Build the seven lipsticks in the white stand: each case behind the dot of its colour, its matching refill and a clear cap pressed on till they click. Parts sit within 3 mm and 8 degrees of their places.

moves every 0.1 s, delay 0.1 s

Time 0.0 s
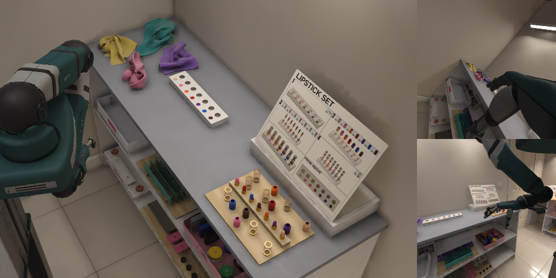C545 R404815535504588548517452586096t515488623i521606624m504606625e410718545

hold
B500500502
B500500508
B500500517
B500500525
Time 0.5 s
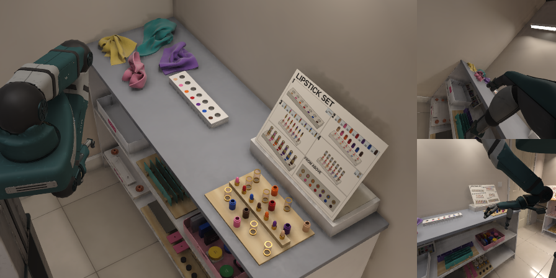C545 R403815536503588548516452586096t515488623i521606624m504606625e409718546

B500500533
B500500541
B500500549
R499500500 B500500556
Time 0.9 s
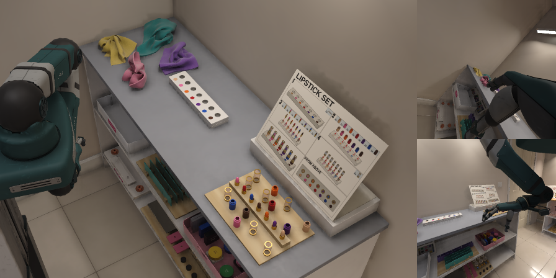C545 R395815537498588548507452588096t515488623i521606624m504606625e401718548

B500500562
B500500567
B500500572
B500500576
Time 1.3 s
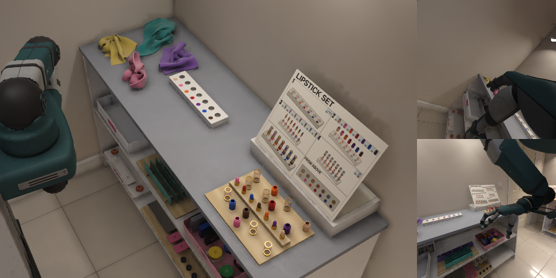C545 R381815538489588547490452587096t515488623i521606624m504606625e386718550

B500500580
B500500583
B500500585
B500500587
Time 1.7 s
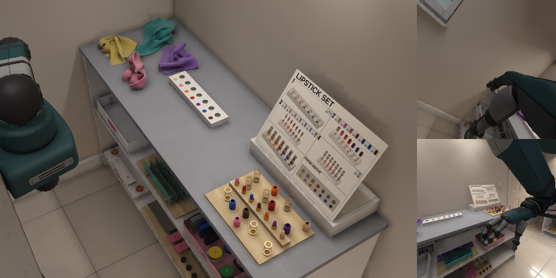C545 R363815536479588543470452583096t515488623i521606624m504606625e366718548

B500500587
B500500586
B500500585
B500500582
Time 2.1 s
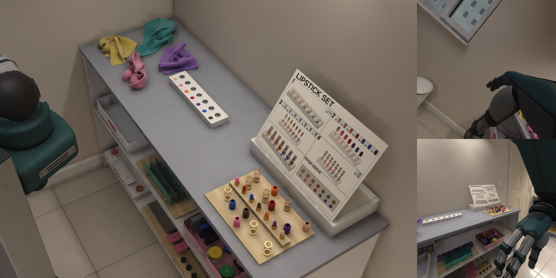C545 R345815528469588536451452573096t515488623i521606624m504606625e345718541

B500500579
B500500575
B500500571
B500500566
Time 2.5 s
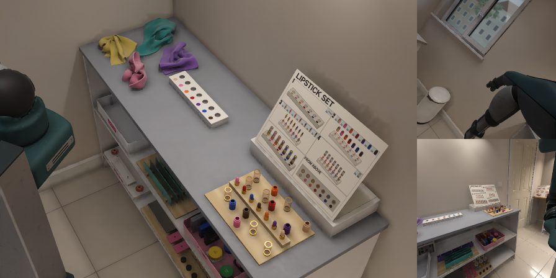C545 R331815518461588528435452560096t515488623i521606624m504606625e328718530

B500500560
B500500553
B500500546
B500500538
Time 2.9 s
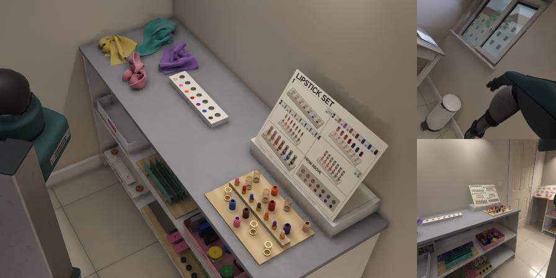C545 R323815509457588521426452548096t515488623i521606624m504606625e316718519

B500500531
B500500522
B500500514
R501500501
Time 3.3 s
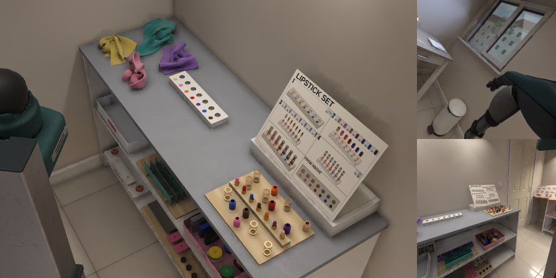C545 R319815503455588518423452542096t515488623i521606624m504606625e311718512

B508500494
B522500481
R500500502 B538499468
B549498457
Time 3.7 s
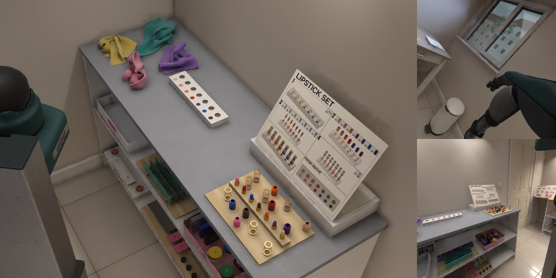C545 R321814510456588520424452543096t515488623i521606624m504606625e312718517

R501500503 B556497451
B559497450
B557498453
B549498459
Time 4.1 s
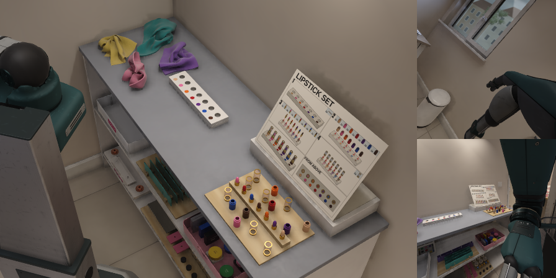C545 R333815543459588525431452554096t515488623i521606624m504606625e324718548

B538499468
B523499481
hold
R499499497
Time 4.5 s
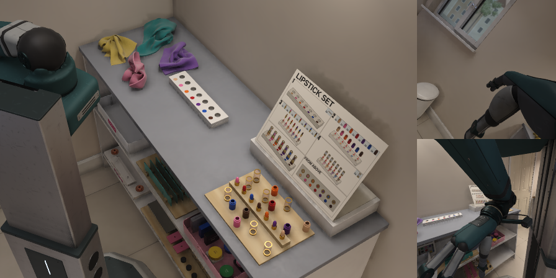C545 R341815560461588528435452560096t515488623i521606624m504606625e335718570

hold
hold
hold
hold
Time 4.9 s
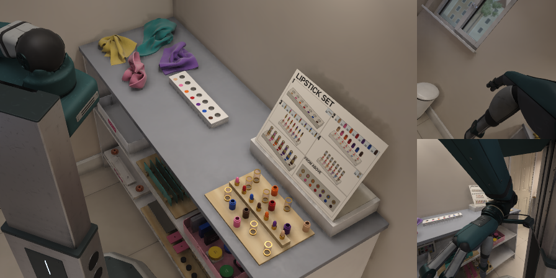C545 R341814559461588528435452559096t515488623i521606624m504606625e335718570

Ri501500500
Rm501500500
Ri502500500m502500500
hold
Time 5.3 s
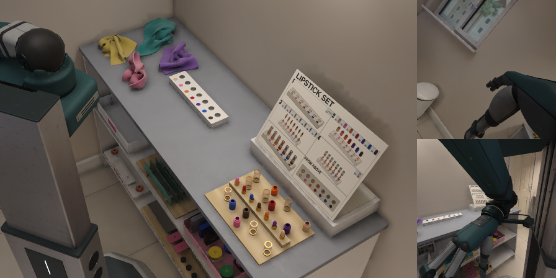C545 R341814559461588528435452559096t515488623i522605624m505606625e335718570

hold
hold
hold
hold
R494499508500501500500t500509501i500488501m500491500
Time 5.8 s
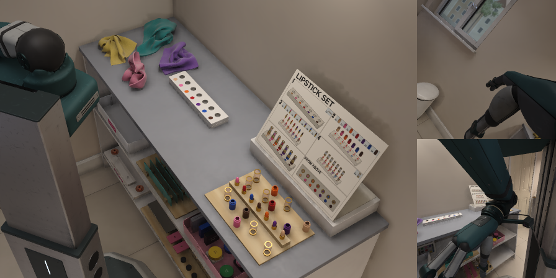C545 R341814559461588528435452559096t515488623i523605624m506606625e335718570

R487499517500502499500t500511501i500485501m500488500
R481499530499504498500t500514501i501487500m500488500
R479498542498506498500t500512500i501489500m500488500
R482497556498510498500t500512500i500488500m500488500
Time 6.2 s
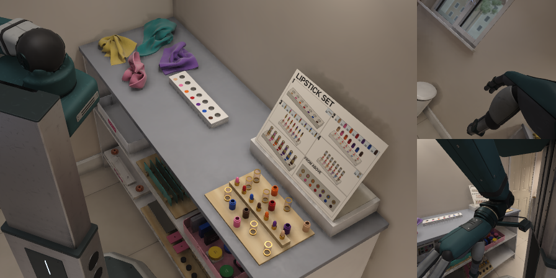C545 R336814566463588529436453561078t515499624i524591625m506595625e336711573

R489496566498512498500t500512500i500488500m500488500
R502496571498515498500t500511500i500488500m500488500
R517496571498516498500t500510500i500488500m501488500
R532496565498517498500t500509500i500495500m501488500
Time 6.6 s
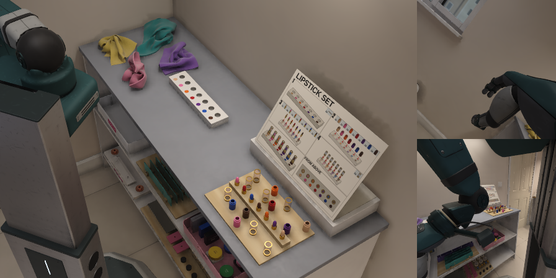C545 R332813592470590532447457573049t515514625i524576625m506580625e345697584

R544496558498518498500t500509500i500495500m500495500
R554497551497519498500t500503500m500496500
R560497544497519498500t500504500
R566497536497519498500t500504499i500497499m500496499
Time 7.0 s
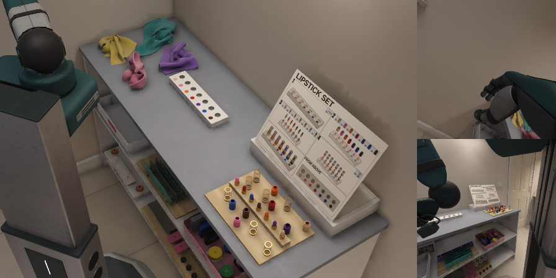C545 R349812617481592534466461586030t515524625i524568626m506570626e363689595

R570497530497519498500t500501500i500499500m500499500
R573498522497519498500t500501500i500501500
R574498517498518498500
R575498510497518499500
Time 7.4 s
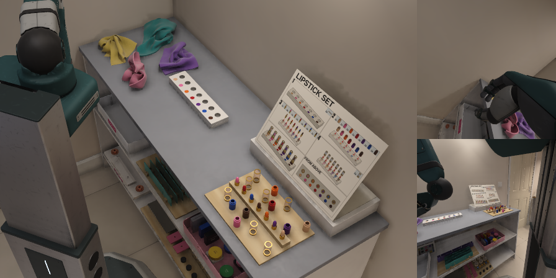C545 R377811630492594534490466593026t515526624i524566625m507567625e385685601

R576498505497519499500
R576498499497519499500
R576499494497519500500
R576500488497519500500
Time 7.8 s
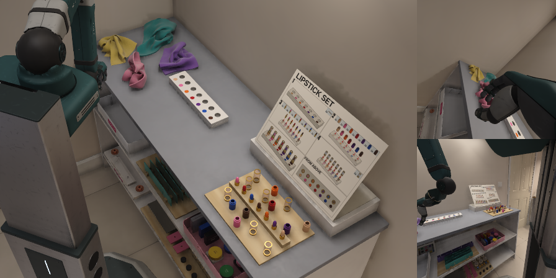C545 R407810632501595531514470594026t515527624i524567625m507567625e408682602

R575499484497518500500
R573499478496518500500
R572499474496518500500
R570500468497518500500
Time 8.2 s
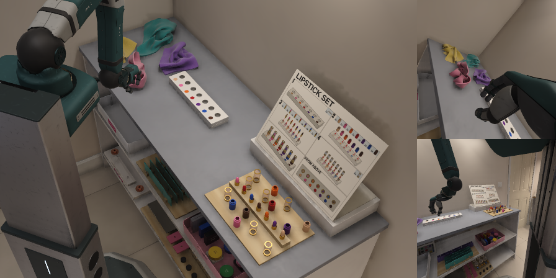C545 R437810626507597525539474588026t515527624i524568625m507567625e429679596

R568500464497519501500
R565500459497519501500
R563500455497518501500
R559501451497518501500
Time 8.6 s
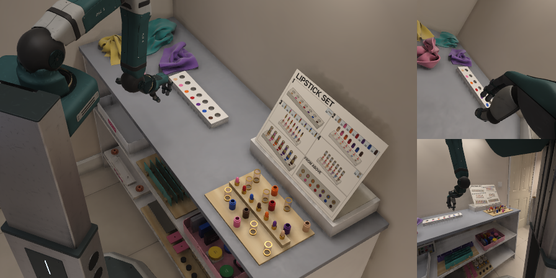C545 R464810612511598518561479576026t515527624i524568625m507567625e449677584

R556501447497518502500
R552501443497518502500
R549501441497518502500
R547501439498518502500
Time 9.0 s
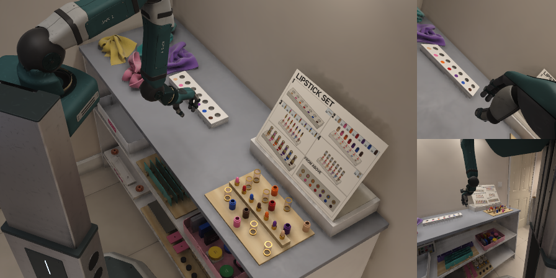C545 R487810591512599512580484558026t515527624i524568625m507567625e464675568

R546501438498518502500
R546502438498518502500
R546502438498517503500
R546502438498516503500
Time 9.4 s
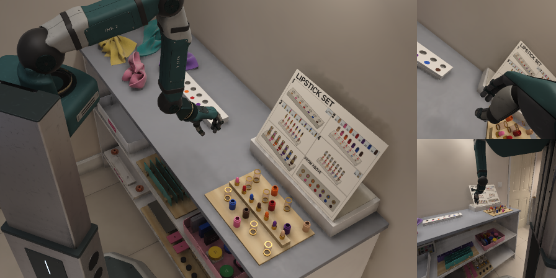C545 R506810567511599506593488536026t515527624i524568625m507567625e475674549

R545502438498515502500
R545502438498515502500
R545502438499514503500
R545502438499513503500
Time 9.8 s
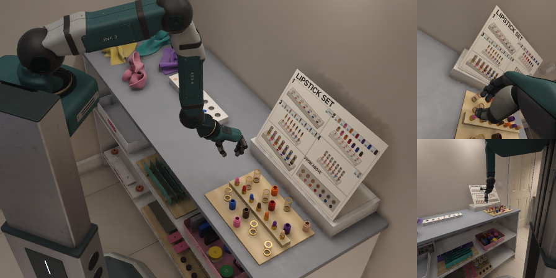C545 R522811545508600503598492517026t515527624i524568625m507567625e480674531

R545503439499512503500
R545503439499512503500
R544502440499511502500
R536501449499509502500
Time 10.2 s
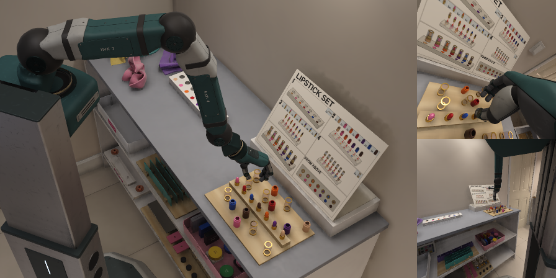C545 R543812517502600501600498496026t515527624i524568625m507567625e482678515

R527501462500506501500
R517501476500504500500
R509501486
R504500492
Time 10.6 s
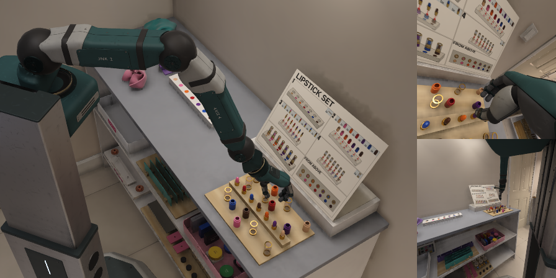C545 R555813501500600501599500486026t515527624i524568625m507567625e482684506

R501500497500500500500
hold
hold
hold
hold
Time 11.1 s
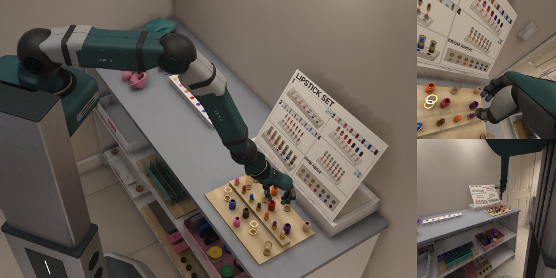C545 R556813499500600500599500485026t515527624i524568625m507567625e482684505

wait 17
R500499500e499500500
Re498501500
hold
hold
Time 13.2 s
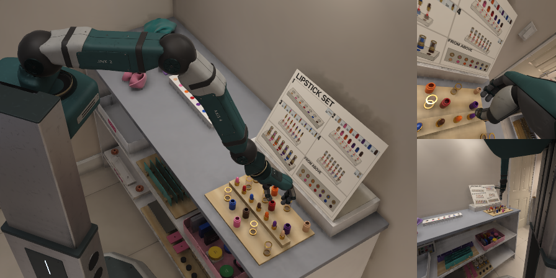C545 R556813499500600500599500485026t515527624i524568625m507567625e482685505

hold
hold
R500499500
hold
hold
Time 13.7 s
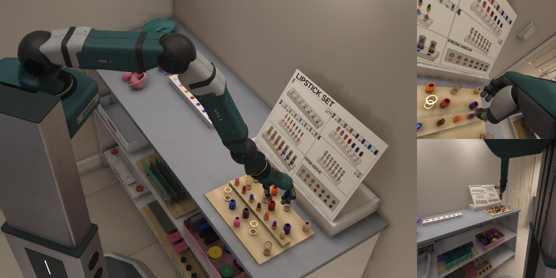C545 R556812499500600500599500485026t515527624i524568625m507567625e482684505

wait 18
R500499500e499500500
hold
hold
hold
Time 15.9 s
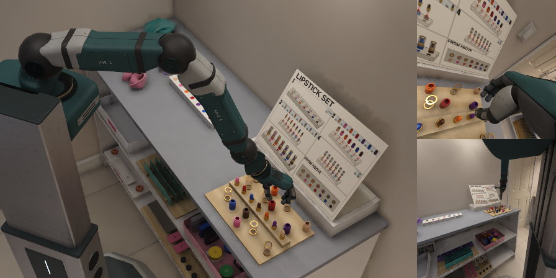C545 R556812499500600500599500485026t515527624i524568625m507567625e482684505

hold
hold
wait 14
R500499500e499500500
hold
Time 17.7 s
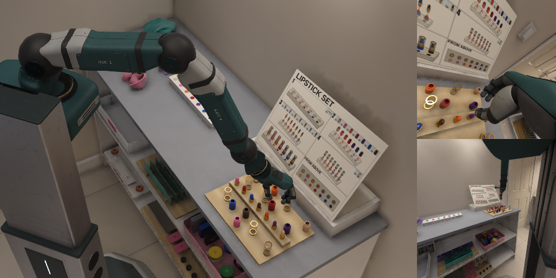C545 R556812499500600500599500485026t515527624i524568625m507567625e482684505

hold
hold
hold
hold
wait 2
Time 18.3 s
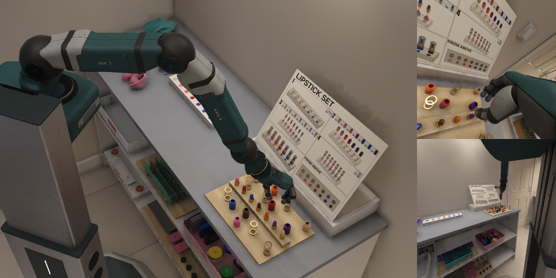C545 R556812499500600500599500485026t515527624i524568625m507567625e481684505

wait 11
R504495499501501500500
R510490498502503500500
R517483497503504499500
R523477496504506499500
R528471494505507499500
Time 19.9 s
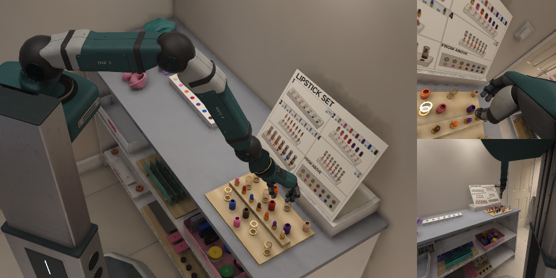C545 R560808498501600503598500482026t515527624i524568625m507567625e481683505

R532468493506508499500
R533466493506509498500
R532467493506508498500
R528472494505507498500
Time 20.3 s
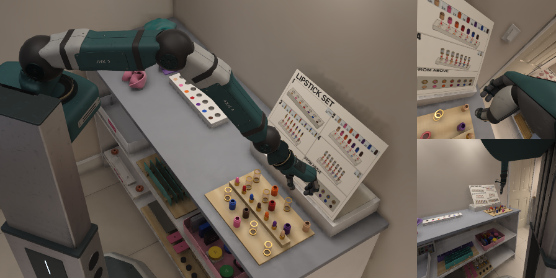C545 R573795496503599510596500471026t515527624i524568625m507567625e481681505

R521478496504505499500
R514486497502503499500
R508491498501502499500
R504496499
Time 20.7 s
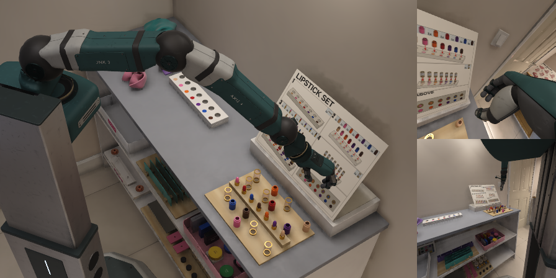C545 R582785494506599515593500463026t515527624i524568625m507567625e481682504

hold
hold
hold
R499502500
R500506500e500506500
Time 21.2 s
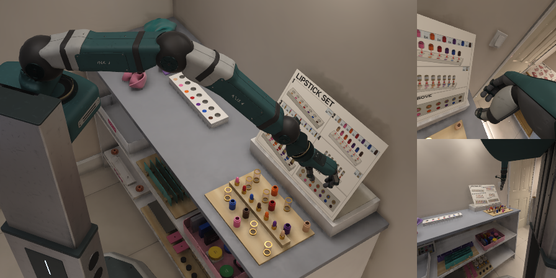C545 R583785494506599516593500462026t515527624i524568625m507567625e481682504

R500512500e500512500
R500517500e500517500
R500522500e500521500
R500523500e500523500
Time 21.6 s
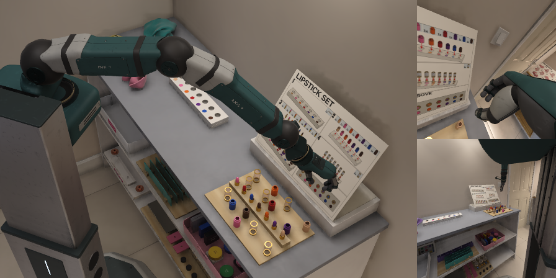C545 R583788494506599516593500462026t515527624i524568625m507567625e481687504

R500524500e500523500
R500521500e500521500
R500520500e500520500
R499519500e500519500
